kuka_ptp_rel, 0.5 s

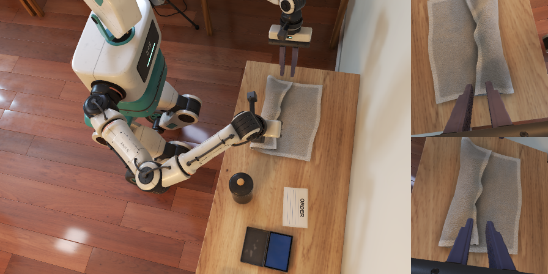R joints 93 44 -74 80 101 -82 129, 589 -181 91, 23 42 -88, 97 -7 22, 24. L joints 110 10 -107 44 127 -83 118, 614 45 92, 4 -32 -95, -100 7 -6, 24. Torso joints 179. Base. Camera 628 -718 1207, -20 39 -90, 97 20 -13

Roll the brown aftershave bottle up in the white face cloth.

R: PTP_REL {A1 -24.83, A2 18.29, A3 12.38, A4 22.28, A5 12.20, A6 38.24, A7 -8.73}
L: PTP_REL {A1 -0.38, A2 0.48, A3 0.35, A4 -0.03, A5 0.43, A6 0.05, A7 -0.25}
